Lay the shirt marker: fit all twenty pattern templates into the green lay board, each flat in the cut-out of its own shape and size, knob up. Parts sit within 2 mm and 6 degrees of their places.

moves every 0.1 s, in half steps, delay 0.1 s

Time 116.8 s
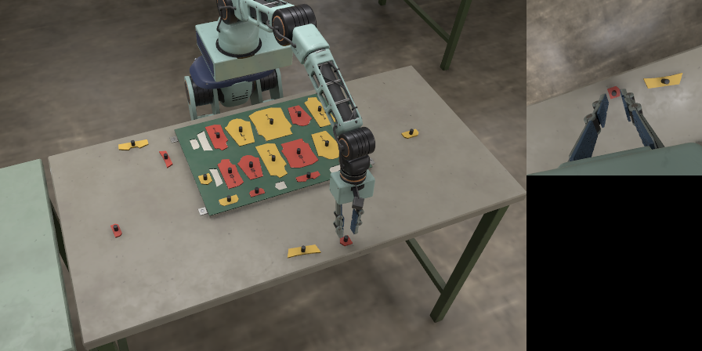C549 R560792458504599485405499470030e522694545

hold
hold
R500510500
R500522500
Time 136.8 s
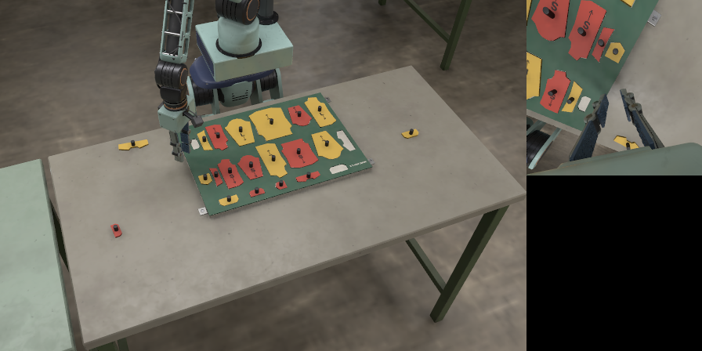C549 R441789526500600499457499410030e461650577

R391502553501502502500
R393502552
R397502551501502502500
R410506544
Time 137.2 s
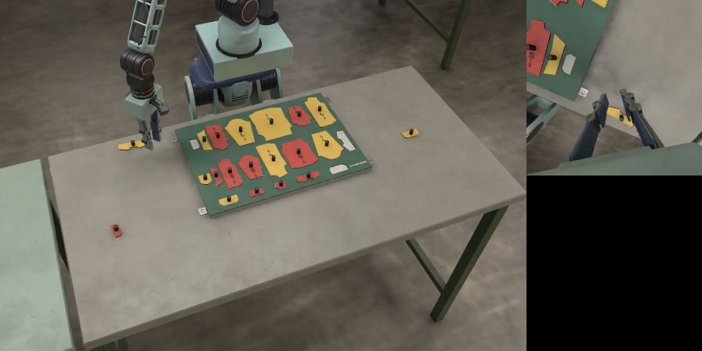C549 R418789538500600499456500410030e450651583

R424512537501502502500
R447516525
R467516516
R486510507
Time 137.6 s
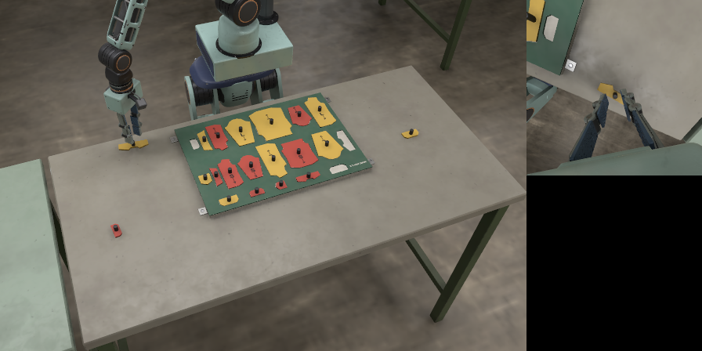C549 R403792545500600500455500411030e442654586

hold
R500500500
hold
R500502500
R500510500
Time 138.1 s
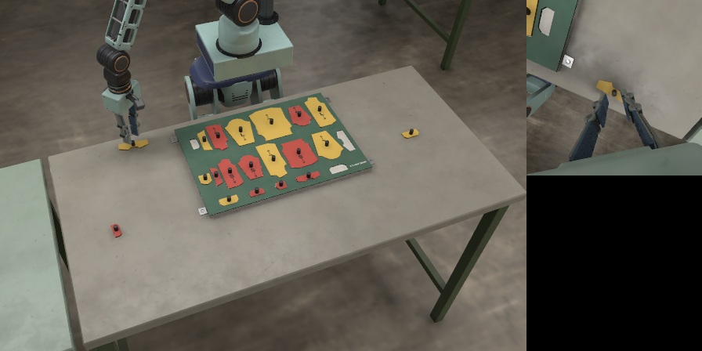C549 R402793546499600500455500411030e441654586

R502520499
R502526499
R500526500
R500518500
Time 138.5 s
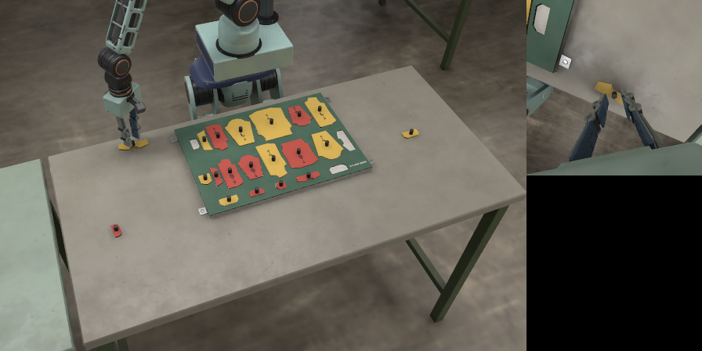C549 R402796546499600500455500411030e439656584

R499510498500502500470
R500506500
hold
hold
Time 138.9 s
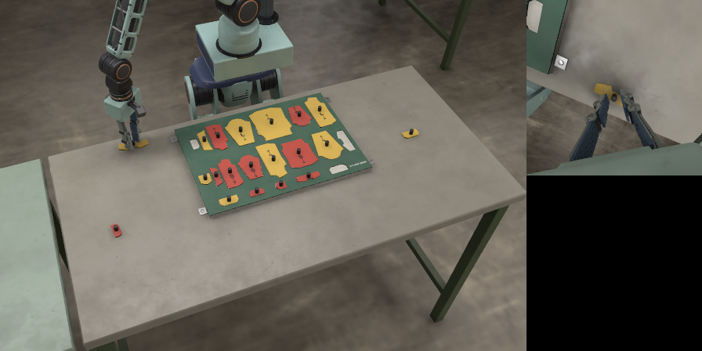C549 R402799546499600500454500411022e438658583

hold
hold
R500496500
R502478499
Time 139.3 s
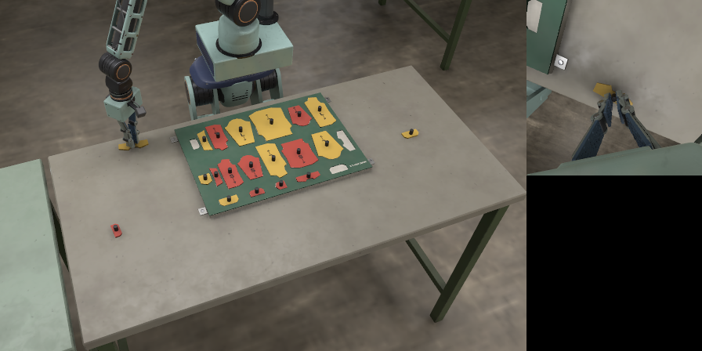C549 R402799546499600500454500411011e438658583

R510458499500502500500
R544444498499512498500
R582446497499522498500
R611464495502528499500
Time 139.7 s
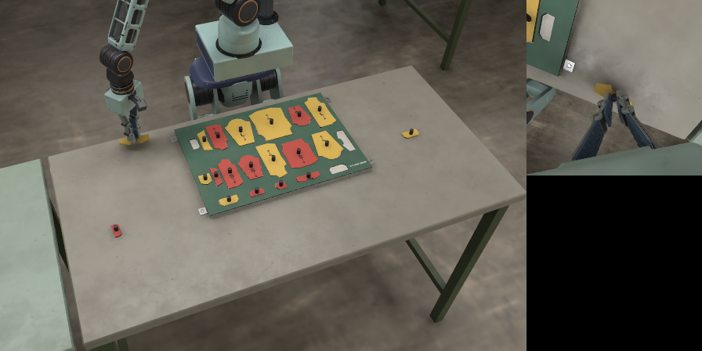C549 R406791545500600499450499413011e443653586

R625486494502532499500
R630498495502534499500
R631500494499534498500
R631500494499534498500
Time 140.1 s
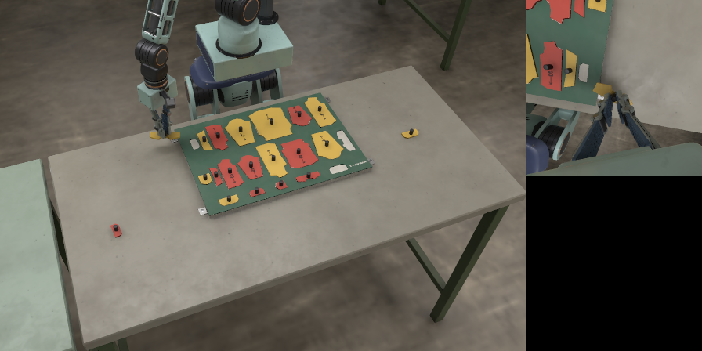C549 R432787544499600500432499427011e460645587

R632500496501534497500
R631500499501532497500
R631500499499532498500
R632500501499532498500
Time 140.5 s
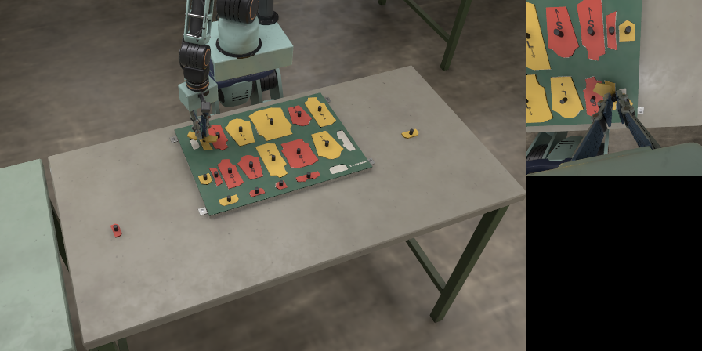C549 R461787543499600500416499446011e474642588

R632500503499532498500
R633500505501532497500
R630500508501530497500
R630500510499532498500
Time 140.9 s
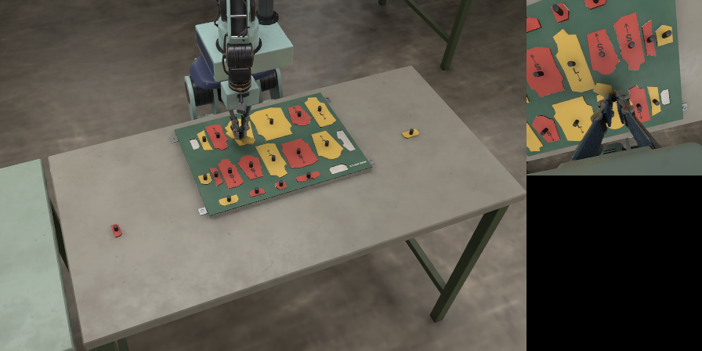C549 R490786543499600500405499468011e486642588

R631500511499532498500
R633500511499532496500
R631500511501532496500
R630500514501534497500
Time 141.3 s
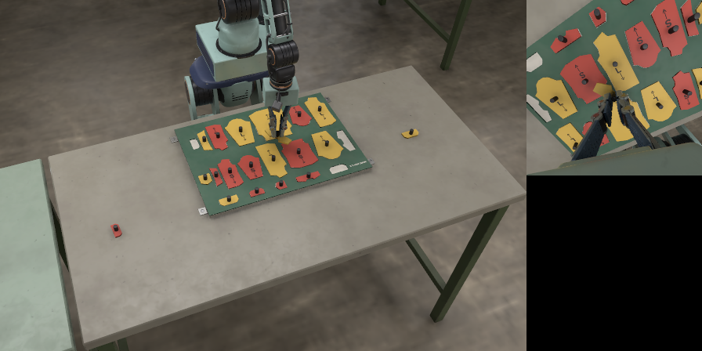C549 R518786545499600499400499491011e498643588

R632500515499536498500
R631502516499534498500
R627504517499534498500
R615512515499532498500
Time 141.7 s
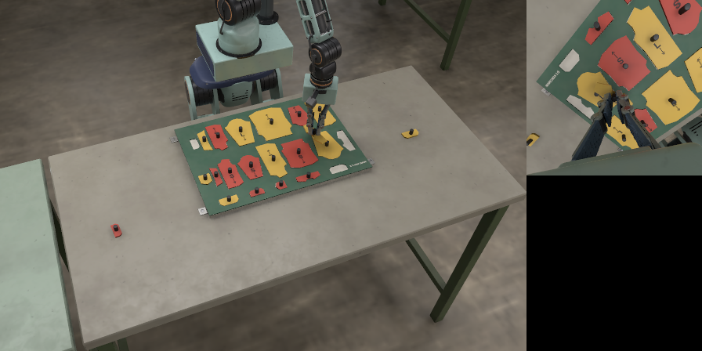C549 R547787548499600500401499516011e512647588

R598520514499528498500
R562528508499518498500
R531530504499508498500
R511520500501504497500
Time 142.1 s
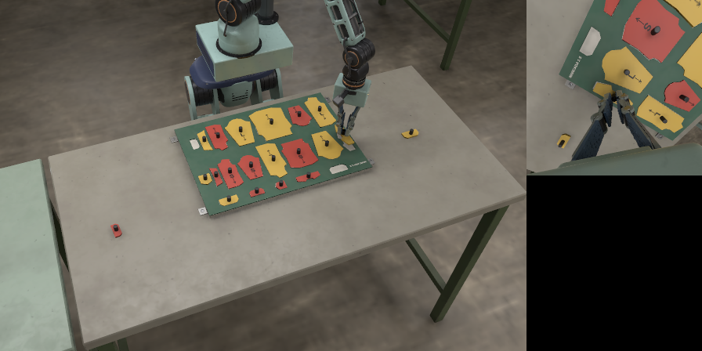C549 R567791551499600499406499535011e526653588

hold
hold
hold
R498504501
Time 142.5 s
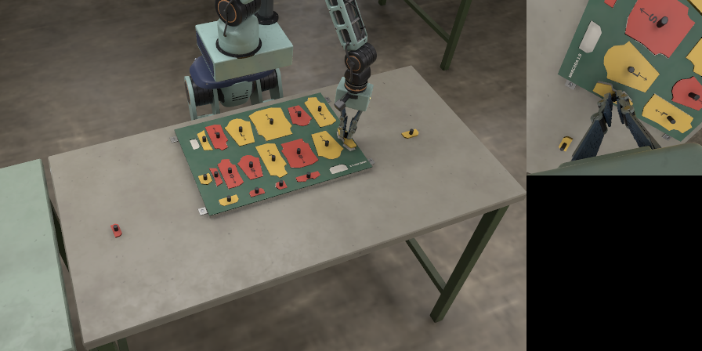C549 R569793551500600500407500537011e528654587

R497508499
R497510499
R500508500
R501510502
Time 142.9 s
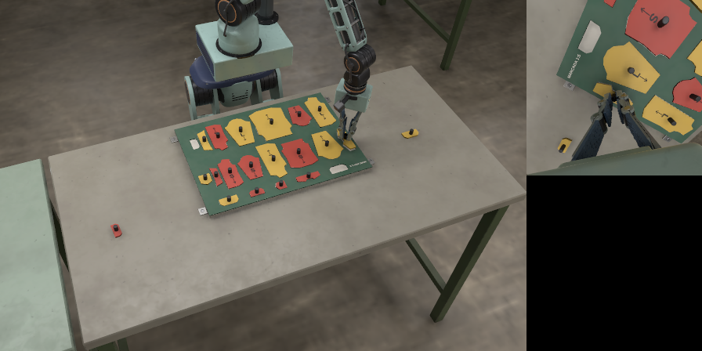C549 R569794551500600500407500537011e528655586

R500510500
R500506500499500498500
hold
hold
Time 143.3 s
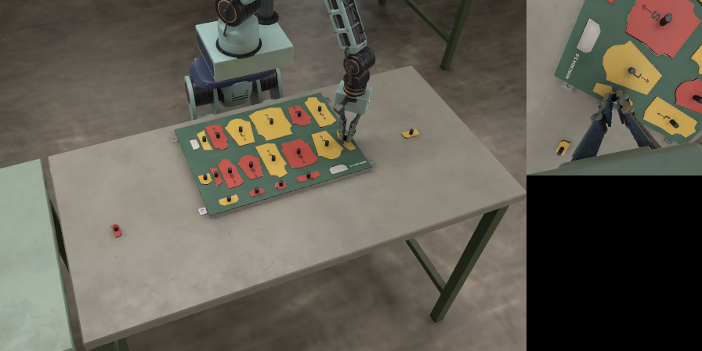C549 R569796551501600500407501537011e529656585

hold
R498500501500502500510
R498500501500500500509
R500500500
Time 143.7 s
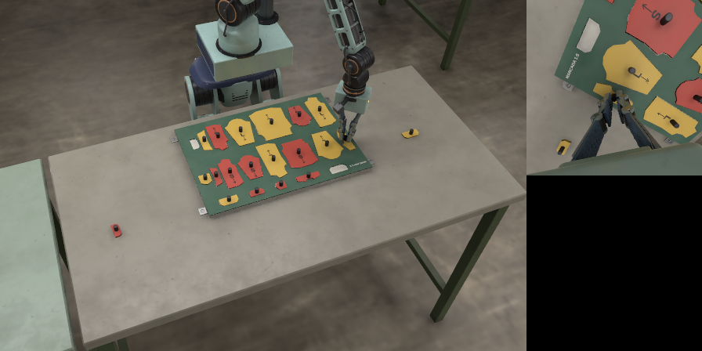C549 R569796551501600499407501537013e529656586

hold
R500498500
R502480499500502500500
R511462502500504500500
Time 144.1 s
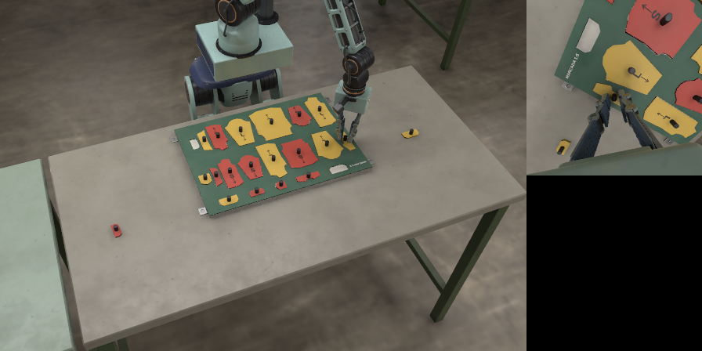C549 R569796551501600500407501537020e528656586

R553464511500510500500
R594478520501516502510
R619492526501522502500
R624498527500524500500
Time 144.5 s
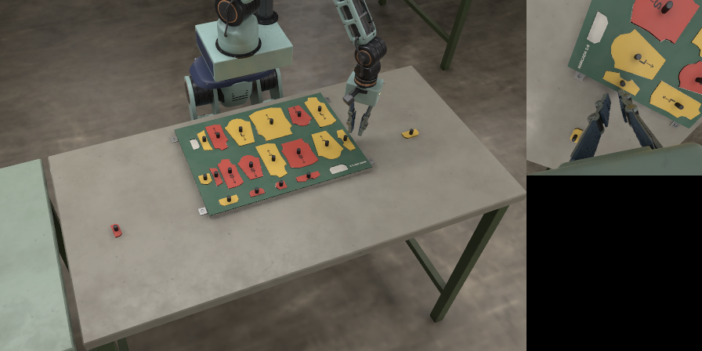C549 R579789553501600500410501543022e531656590

R626500528499524498500
R626502526499522498500
R617506525499522498500
R594510520500518500500
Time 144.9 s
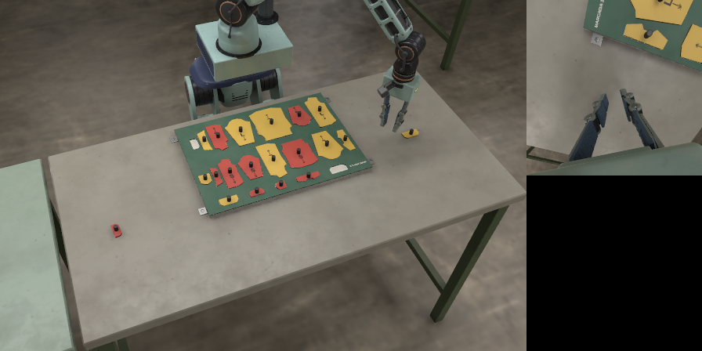C549 R607789558500600500419500559030e546666594

R569514514499512498500
R543516508499508498500
R518512504
hold
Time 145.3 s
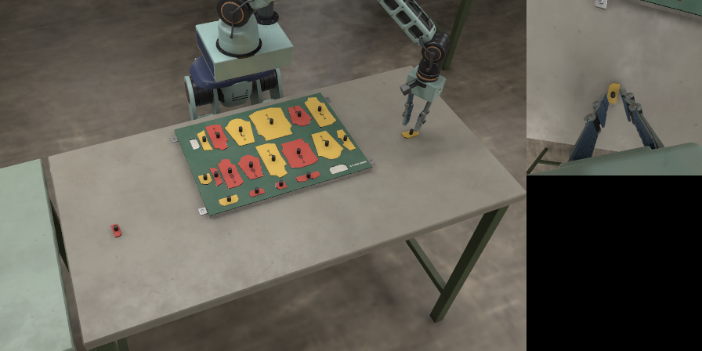C549 R623792562499600500426500567030e555677596

hold
hold
hold
R501510497
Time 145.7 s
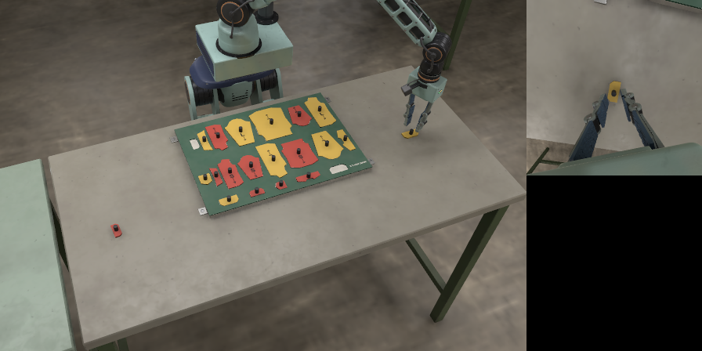C549 R623792562500600500426500567030e556677596

R501520497
R500526500
R500524500
R500520500
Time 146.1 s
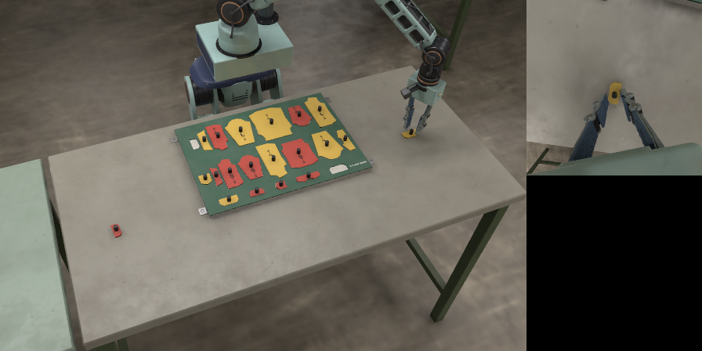C549 R623796562500600500426500567030e557679595

R500512500500500500470
R500504500
hold
hold
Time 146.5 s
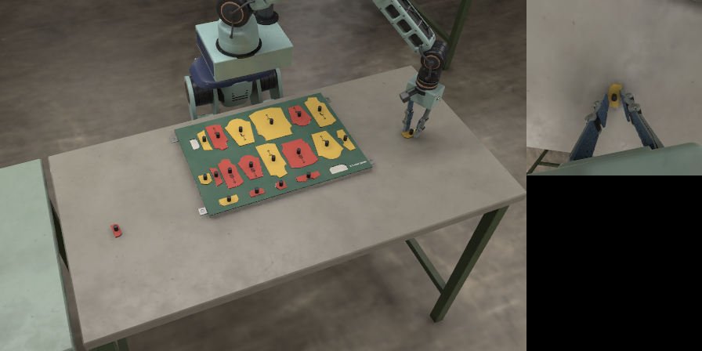C549 R623799562500600500426500567023e558681595

hold
hold
R500496500
R500480500
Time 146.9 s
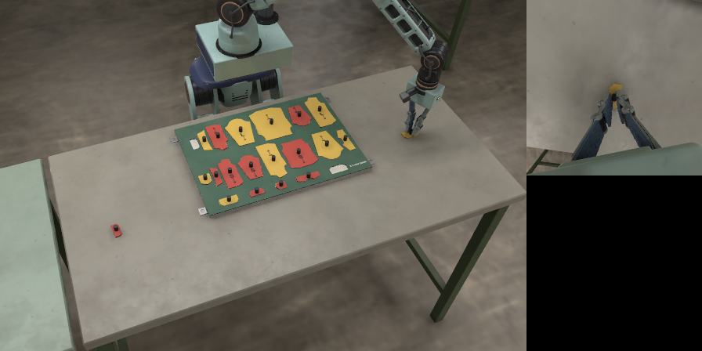C549 R623799562500600500426500567011e558681595

R497460497500494500500
R480446486500470500500
R459446474500444500500
R448462465500426500500
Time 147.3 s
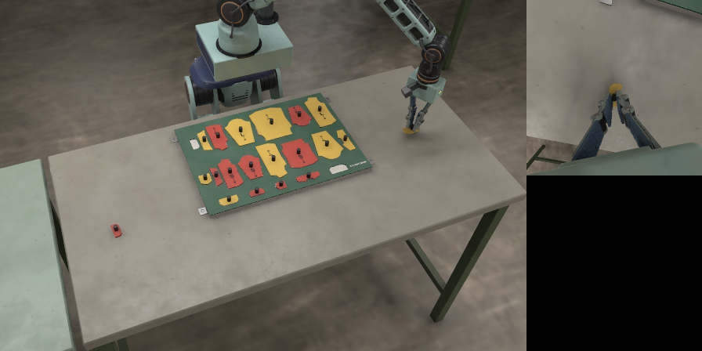C549 R622791560500600499420501560011e554676595

R443482463501418502500
R443496463501416502500
R440500462503414501500
R440500462502416499500
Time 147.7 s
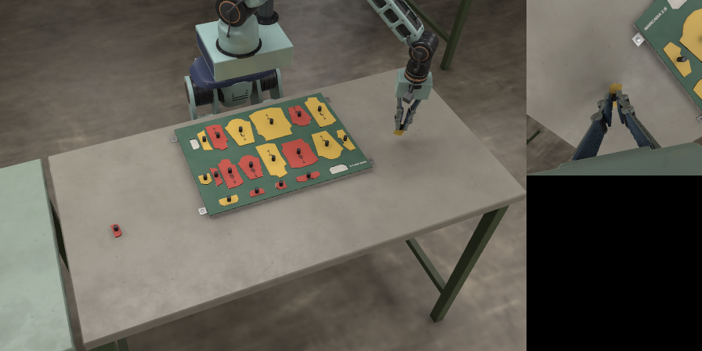C549 R610786553500600499400501505011e544668587

R442500461500416500500
R443500463500416500500
R440500462501414502500
R441500459501414502500
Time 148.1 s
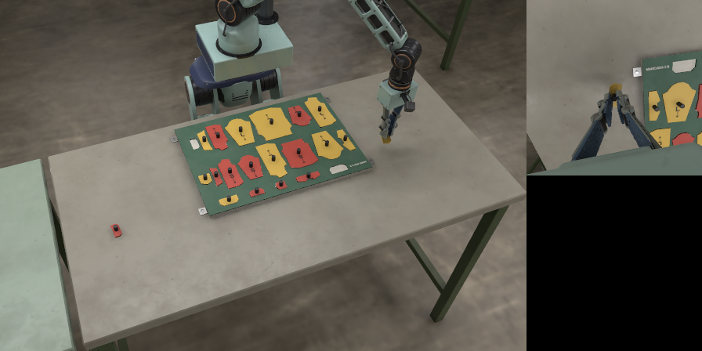C549 R596786545501600500417501445011e535664579

R441500459500414500500e447492457
R442500461500414500500
R439498460500414500500
R442500461500416500500
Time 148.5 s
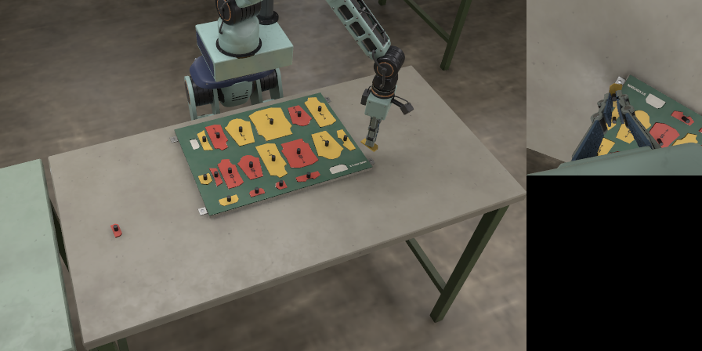C549 R583786536500600500467500406011e523662570

R442500461500416500500
R441502459498414501500
R444504460498416501500
R450512465500424500500
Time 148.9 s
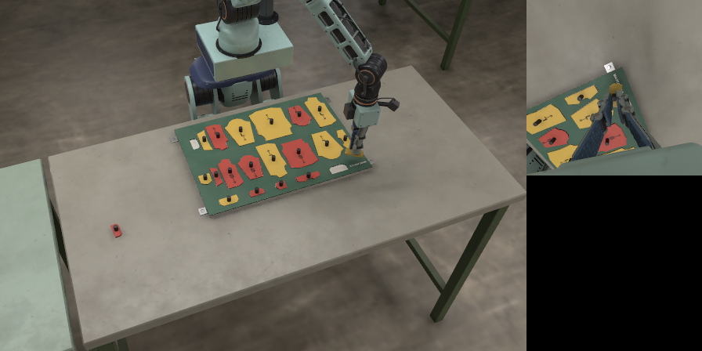C549 R570786528500600500530500405011e512661563

R458520470500438500500
R472530480500458500500
R486532490500478500500
R495522498498492501500
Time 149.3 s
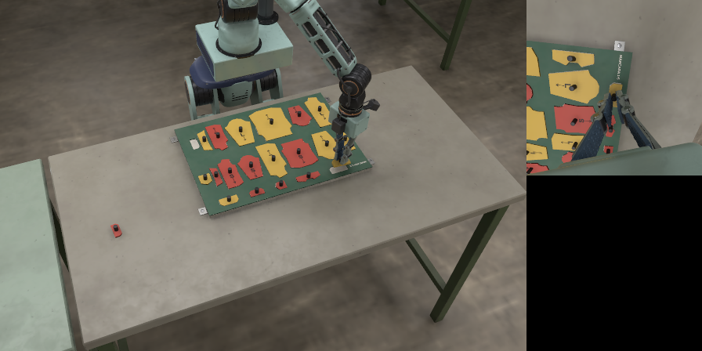C549 R561790521500600500570500428011e504664557

R500506500498498501500
hold
hold
R499504498
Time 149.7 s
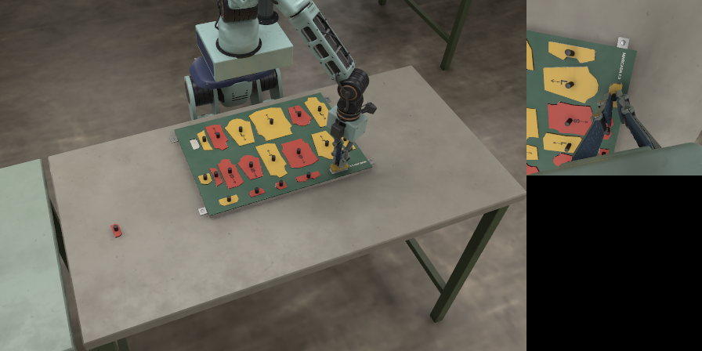C549 R561793521500600499572499431011e505665556

R500508500
R500510500
R500508500
R500508500
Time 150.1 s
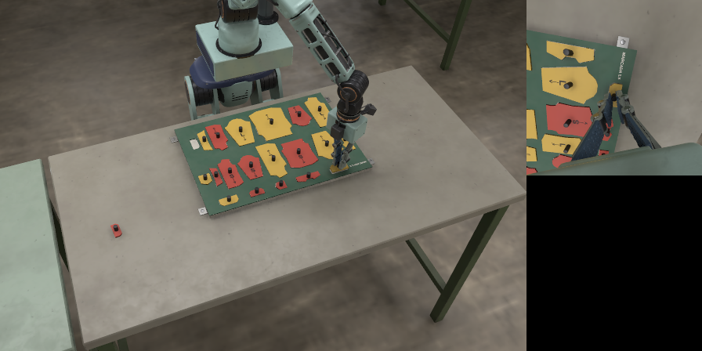C549 R561794521500600499572499431011e505666556

R500508500
R500506500
hold
hold
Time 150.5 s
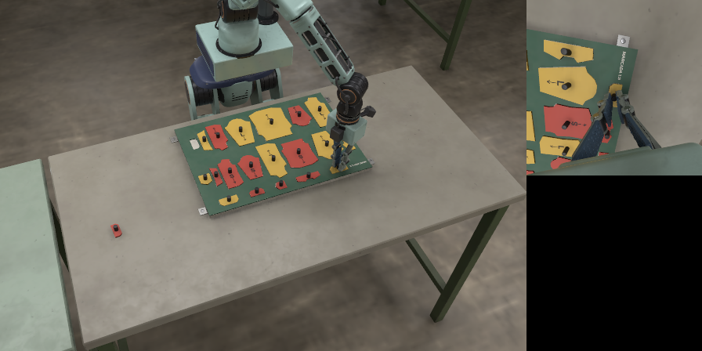C549 R560796521500600499572499431011e505667555

R501502502500498500510
R501502502500498500509
hold
hold
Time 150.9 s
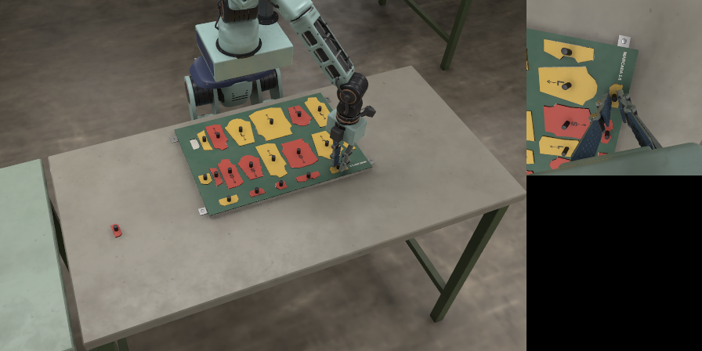C549 R561796521500600499573500432021e505667555

R499488498
R497468497500502500500
R473460488500506500500
R431470473500514500500
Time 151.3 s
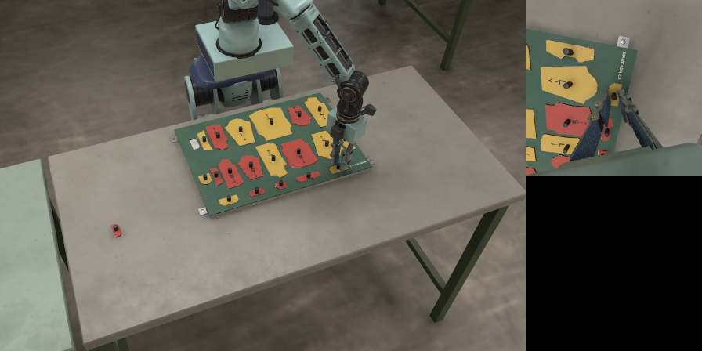C549 R560793521500600499573499431020e504665556

R397484460500520500510
R384492454500522500500
R379498451501522502500
R382502452501522502500
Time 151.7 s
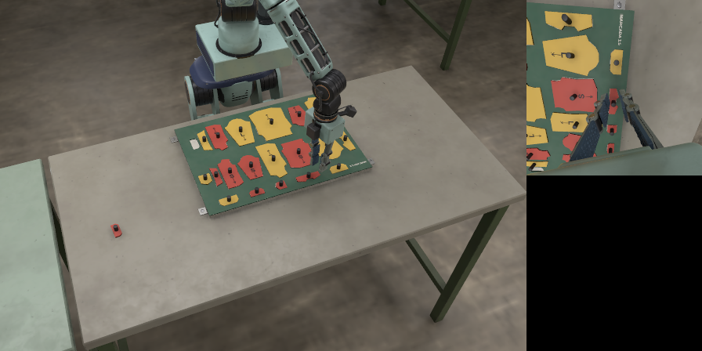C549 R541789513500600499563499422029e493660559

R380502453499522503500
R378500454499522503500
R382500454501522502500
R380500455501524502500
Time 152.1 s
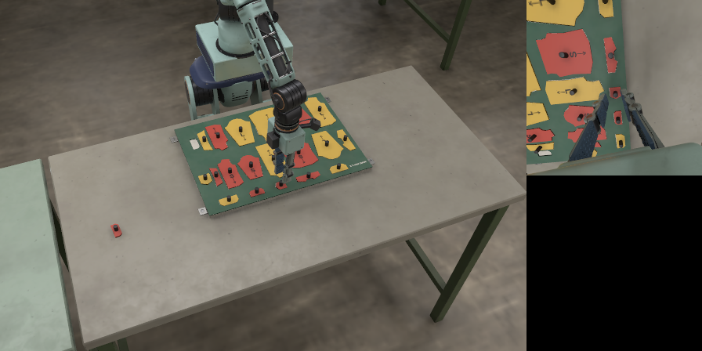C549 R514789503499600499549499413030e481659559

R378500454499524503500
R380500455499522503500
R382500454499522503500
R380500455498522501500
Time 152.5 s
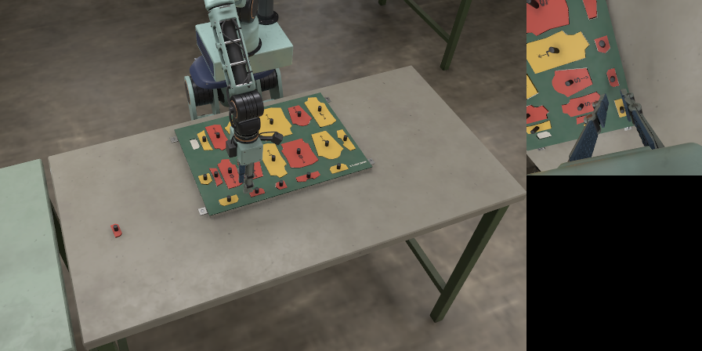C549 R488789494498600499533500406030e470662558

R378502454498522501500
R378502454499524503500
R380500455499524503500
R381500457499522503500
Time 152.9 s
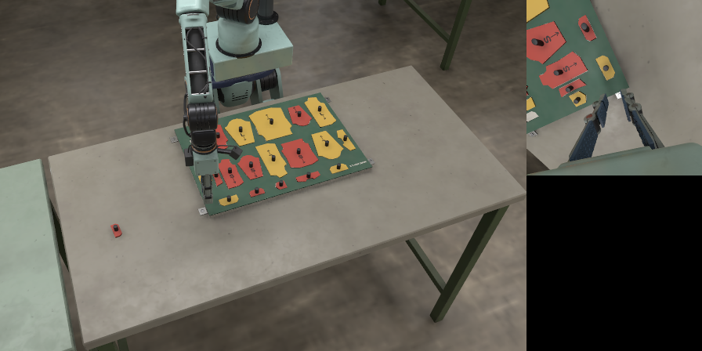C549 R461789484497600499516500401030e459667556

R377500456499522503500e450548484
R379502455499522503500
R381502457499524503500
R379500457499524503500
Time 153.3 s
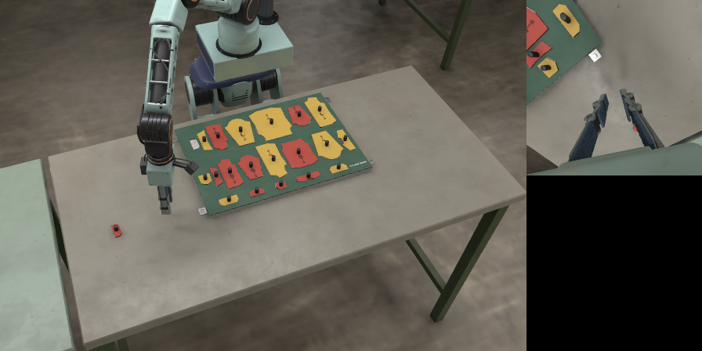C549 R435789475496600500500500400030e449678552

R388504459499520503500
R401510465499518503500
R427514473499514503500
R451516481499510503500
